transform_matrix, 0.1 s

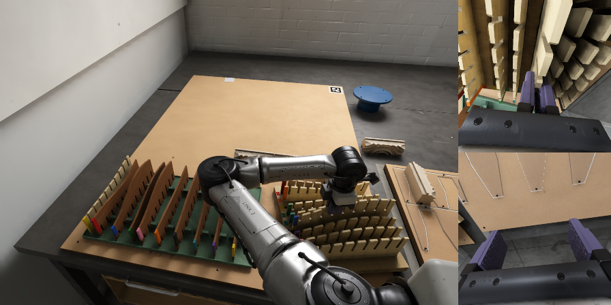R 379 -360 220, 0 0 -100, 0 -100 0, 94. L 411 156 132, 1 -4 -100, -97 -25 0, 6. Camera -130 357 756, 75 16 -64, 20 -98 -1
right matrix: 1.000 0.000 0.000 0.379 0.000 -1.000 0.000 -0.360 0.000 0.000 -1.000 0.220; gripper: 0.094
left matrix: 0.252 -0.968 0.010 0.411 -0.967 -0.252 -0.044 0.156 0.045 0.001 -0.999 0.132; gripper: 0.006

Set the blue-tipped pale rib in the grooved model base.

left matrix: 0.252 -0.968 0.013 0.412 -0.967 -0.252 -0.046 0.157 0.048 -0.001 -0.999 0.118; gripper: 0.000
